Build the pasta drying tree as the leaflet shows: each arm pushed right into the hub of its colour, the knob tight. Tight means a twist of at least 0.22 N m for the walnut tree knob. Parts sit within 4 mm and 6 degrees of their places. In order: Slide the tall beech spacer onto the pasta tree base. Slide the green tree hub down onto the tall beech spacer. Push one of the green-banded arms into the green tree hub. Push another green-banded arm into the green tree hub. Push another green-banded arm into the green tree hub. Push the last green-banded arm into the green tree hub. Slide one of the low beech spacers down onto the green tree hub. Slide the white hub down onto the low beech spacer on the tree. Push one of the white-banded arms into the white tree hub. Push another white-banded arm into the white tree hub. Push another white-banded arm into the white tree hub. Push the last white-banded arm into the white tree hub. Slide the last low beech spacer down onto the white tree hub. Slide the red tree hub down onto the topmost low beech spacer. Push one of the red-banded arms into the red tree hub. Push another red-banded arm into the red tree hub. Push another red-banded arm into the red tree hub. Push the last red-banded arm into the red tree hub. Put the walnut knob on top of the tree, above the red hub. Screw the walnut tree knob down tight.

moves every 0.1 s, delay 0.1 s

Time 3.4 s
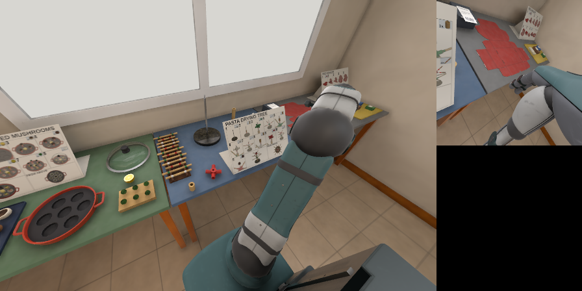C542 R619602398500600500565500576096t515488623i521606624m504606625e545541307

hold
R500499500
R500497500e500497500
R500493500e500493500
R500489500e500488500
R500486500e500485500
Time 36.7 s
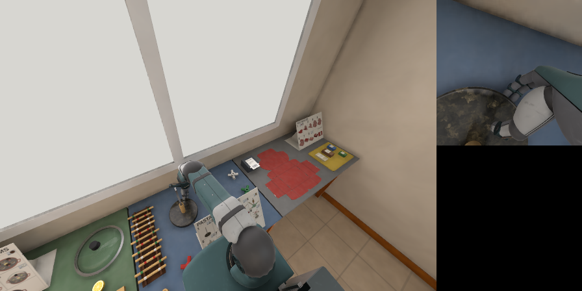C542 R436753383498581441501559581047t515517624i524578626m507580626e471623347

Rm500489499
R502502494
R502500494m500489499
R501492496i499495499m500488498
R502482499499501499500t500505500i500497500m499493499
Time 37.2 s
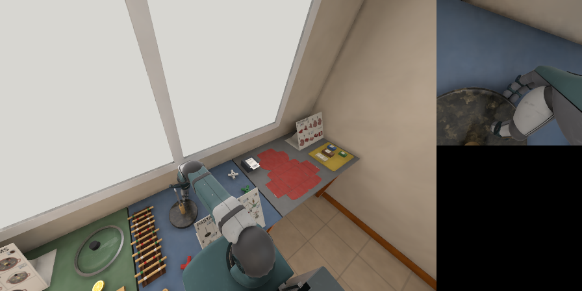C542 R437752383498580441501559580046t515517624i524577625m507580627e472622347

R509475502t500501500i500498500m499495498
R518475504500502500500t500506499i500498500m499495498
R535483509500503500500t500507499i500497500m500497499
R550491512500503500500t500508499i500496500m500497500
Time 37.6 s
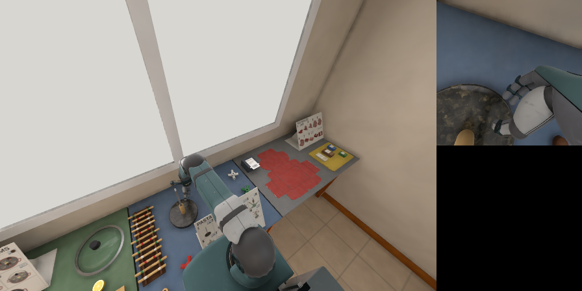C542 R442743385497581441503559581037t515522624i524574625m506574625e473614349

R561497512500504500500t500502501i500496501m500496501
R565500512501504500500t500501501i500496500m500496501
R566501512501505500500i500496500m500496500
R566501512501505500500t500505499i500496499
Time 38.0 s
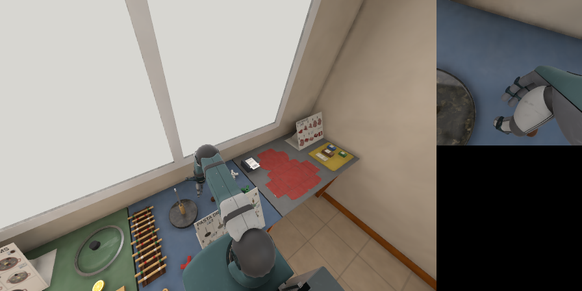C542 R470742390492581442508558581027t515526624i524568625m506569625e490606356

R566499512501505500500t499500500i500499500m500499500
R566497513502505500500m500499500
R566496513502506500500t500498500
R566495513502506500500
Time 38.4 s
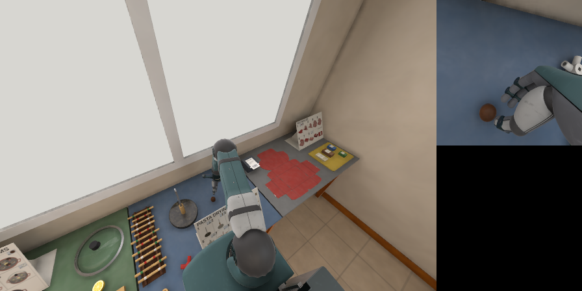C542 R497742395488583445515556581025t515527624i524567625m506567625e508603360

R566493514502506500500
R565492514502506499500
R565493514502506499500
R566495513502505499500
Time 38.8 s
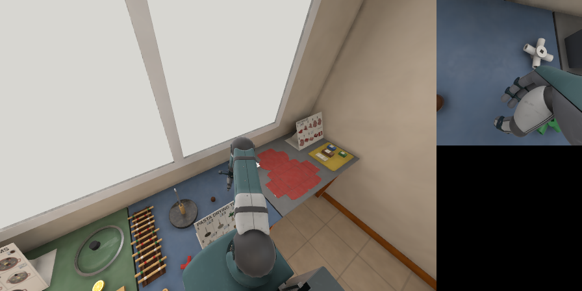C542 R520739400484584448522554581026t515526624i524567625m506567625e522602361

R566498511501505499500
R566502510501504499500
R562510507
R556518504500501499500
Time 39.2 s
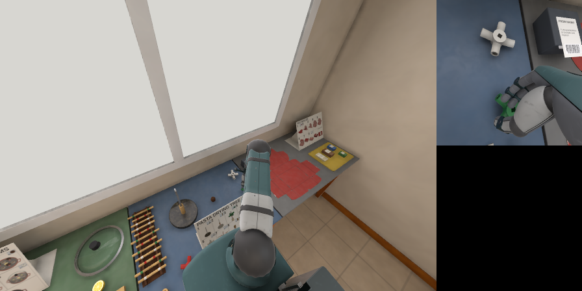C542 R547739405482585451528552581026t515526624i524567625m506567625e539604359

R541520501499500500500
R526517499499499500500
R512510499499499500500
hold
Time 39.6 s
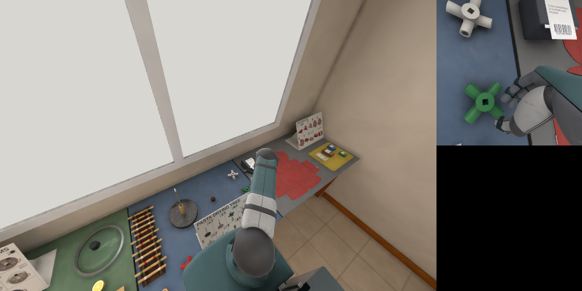C542 R562746405482584449528554580026t515526624i524567625m506567625e549615357

hold
hold
R499508499501501500500
R499516498
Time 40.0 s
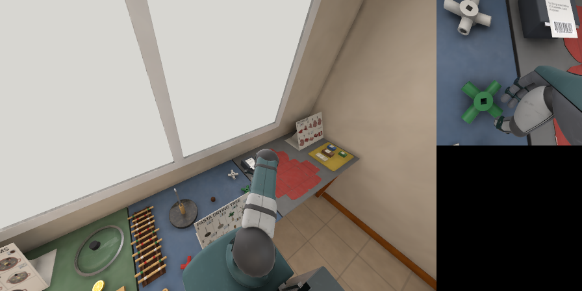C542 R563747405482584449528554580026t515526624i524567625m506567625e549617357

R499519497500501500500
R499517496
R498514495
R498510495
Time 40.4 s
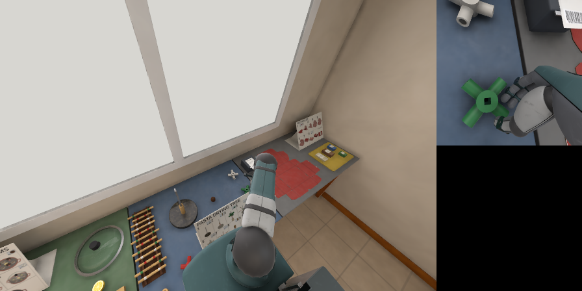C542 R562755403482584449529554579026t515526624i524567625m506567625e549623357

R499506496
hold
hold
hold
Rt500504500i500495500m500495500
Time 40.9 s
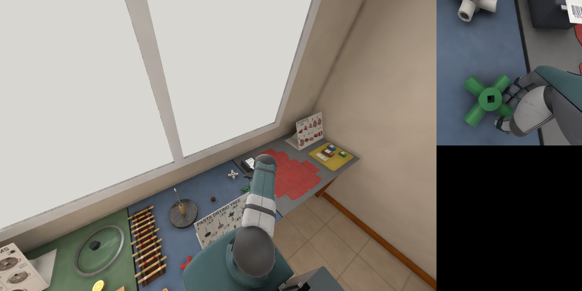C542 R562756402482584449529554579025t515526624i524566625m506567625e549624357

hold
Ri500495500m500495500
Rt500499500i500499500m500495500
Rm500495500
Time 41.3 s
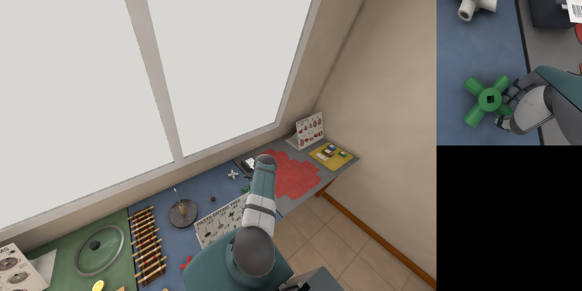C542 R562756402482584449529554579018t515528624i524562626m506561625e550624357

Rt500503499i500498499m500499499
Rt501511497i499495498m500498498
Rt501516496i499493498m500496497
Rt501516496i499493498m500494497
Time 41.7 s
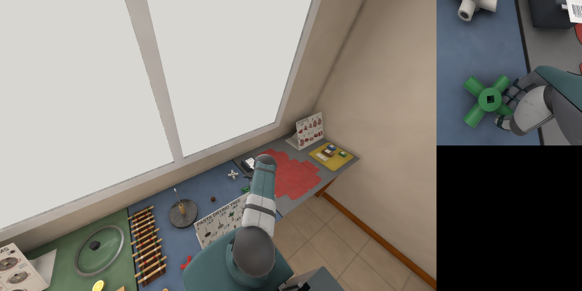C542 R562756402482584449529554579016t515530624i523561625m506560625e549624357

R499495500t501514496i499492498
R499487500
R500482500
R500482500
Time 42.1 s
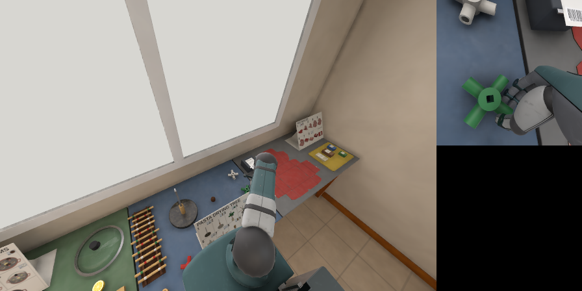C542 R562752402482584450529553580015t515531624i524561625m507560625e550619357

R500487500
R500494500
hold
hold
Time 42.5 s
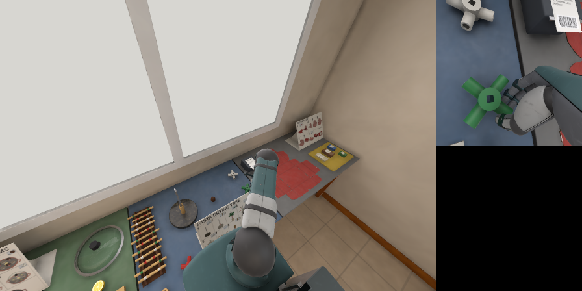C542 R562749402482584449529554579015t515531624i524561625m507560625e550616357

hold
R489491497500499500500
R477481494501498500500
R463471491501496500500
R453466487501495500500
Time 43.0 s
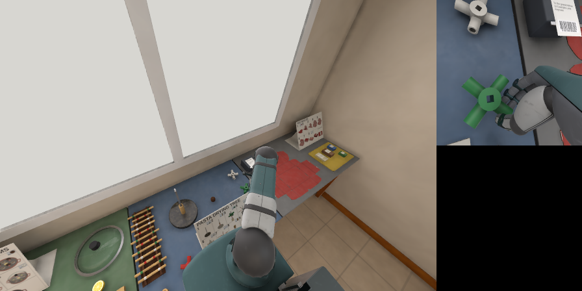C542 R557745401483585450528553580015t515531624i524561625m507560625e547611358

R448463485501493500500
R446463484501492500500
R445463484500492500500
R444463485500492501500
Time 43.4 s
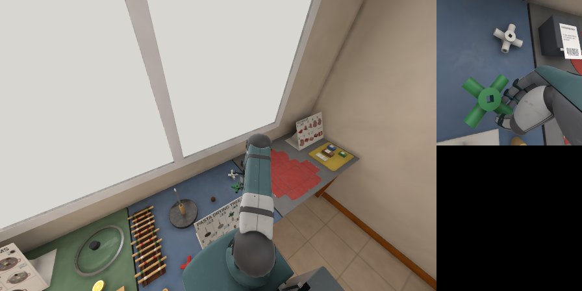C542 R538731395487586451520551584015t515531624i524561625m507560625e535592357

R445463485500491501500
R445462485500491501500
R446461485500491501500
R446460486501491501500
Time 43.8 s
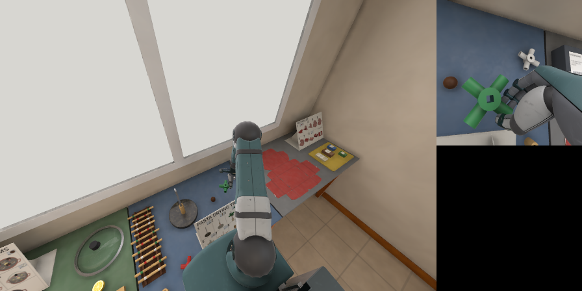C542 R513713389494587450508550586015t515531624i524561625m507560625e517572349

R446459486501491501500
R446458486500491501500
R447458487500491501500
R447459487501491501500
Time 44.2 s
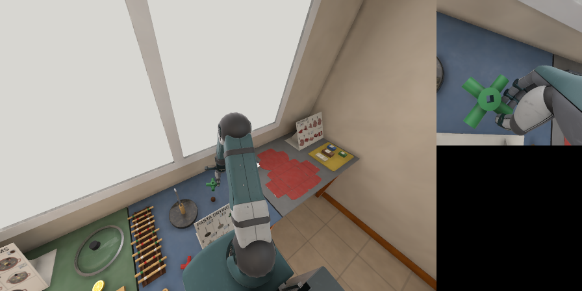C542 R492697383499587452496548587015t515531624i524561625m507560625e506559338

R446460486501490501500
R445461485500490501500
R443463483500490501500
R441468481500489501500
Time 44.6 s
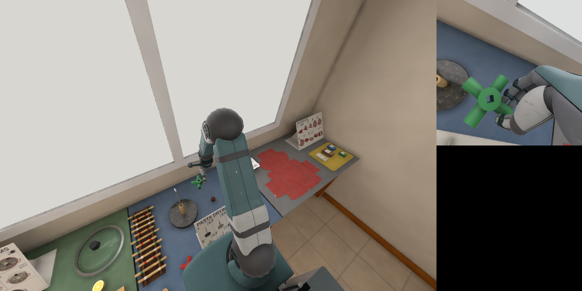C542 R471681377505588453483547587015t515531624i524561625m507560625e498551326

R441476479500488501500
R444485478499487500500
R455494482499489500500
R469500486499492500500
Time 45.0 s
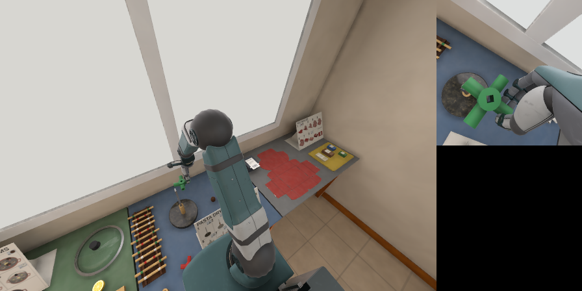C542 R449672369513588455468547582015t515531624i524561625m507560625e490550320

R484502492500496500500
hold
R498500500
hold
